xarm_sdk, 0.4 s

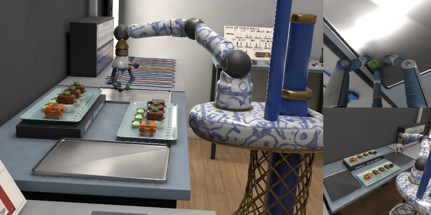R 543 -283 19, -1 1 -100, 89 46 0, 37, tips 0 -27 147, 22 13 146, -23 14 146. Base. Camera 281 1666 450, 4 -97 -26, -100 -5 5
arm.set_servo_cartesian([542.8, -283.1, 18.9, -179.8, -0.8, 117.1])
arm.set_gripper_position(221)
arm.move_thumb(0.0, -26.7, 146.8)
arm.move_index(22.3, 12.8, 146.1)
arm.move_middle(-23.2, 13.6, 146.3)
base.move(0.0, 0.0, 0.0)

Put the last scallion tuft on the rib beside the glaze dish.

arm.set_servo_cartesian([542.5, -283.2, 18.8, -179.9, -0.8, 117.1])
arm.set_gripper_position(142)
arm.move_thumb(0.0, -21.7, 146.8)
arm.move_index(18.2, 10.7, 146.3)
arm.move_middle(-15.0, 8.4, 146.4)
base.move(0.0, 0.1, 0.0)
